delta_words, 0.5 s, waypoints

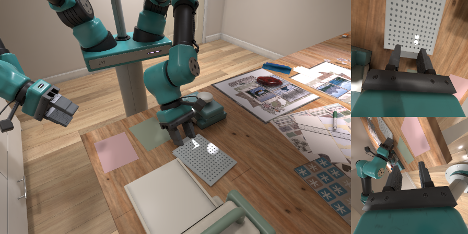R -305 348 434, 78 62 -6, -62 78 5, 41. L 16 441 431, 33 85 -41, -75 -3 -66, 39. Camera 464, -1 64 77, 100 2 0

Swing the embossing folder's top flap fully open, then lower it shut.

R open 1 L right 29 down 3 near 7 tipaway 2 cw 4 close 3
